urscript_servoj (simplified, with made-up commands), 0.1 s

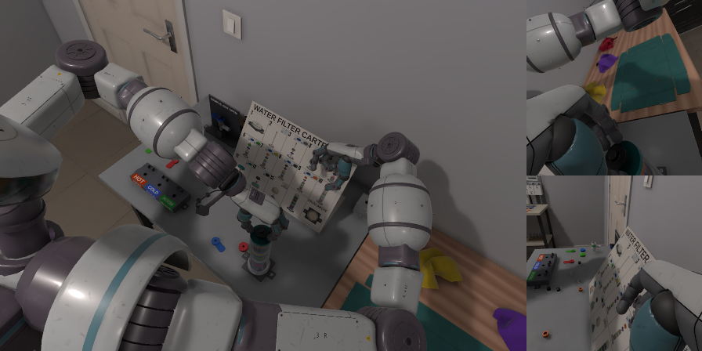R joints 47 62 -16 92 107 -84 -23, 615 -419 244, -33 33 -88, 71 71 0, 39, tips 22 17 145, 22 98 146, 9 54 93. L joints 109 7 -97 121 63 -52 39, 373 -303 257, 0 -4 -100, -10 99 -4, 39, tips 21 -28 153, 34 -88 155, 9 -88 155. Torso joints 501. Base. Camera -24 -402 1063, 57 15 -81, 31 -95 4
right: servoj([0.8258, 1.0864, -0.2826, 1.6119, 1.8590, -1.4686, -0.3977])
right: rq_move(172)
right: set_thumb([0.022, 0.017, 0.145])
right: set_index([0.022, 0.098, 0.146])
right: set_middle([0.009, 0.054, 0.093])
left: servoj([1.9058, 0.1289, -1.6857, 2.1162, 1.0920, -0.9059, 0.6842])
left: rq_move(170)
left: set_thumb([0.021, -0.028, 0.153])
left: set_index([0.034, -0.088, 0.155])
left: set_middle([0.009, -0.088, 0.155])
set_torso([0.501])
set_base([0.000, 0.000, 0.0000])

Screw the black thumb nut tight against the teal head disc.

right: servoj([0.8251, 1.0866, -0.2824, 1.6106, 1.8597, -1.4692, -0.3992])
right: rq_move(171)
right: set_index([0.022, 0.099, 0.146])
right: set_middle([0.009, 0.055, 0.092])
left: servoj([1.8631, 0.0820, -1.6629, 2.1754, 0.8649, -1.1643, 1.1032])
left: set_thumb([0.021, -0.027, 0.153])
set_base([0.000, 0.000, 0.0001])
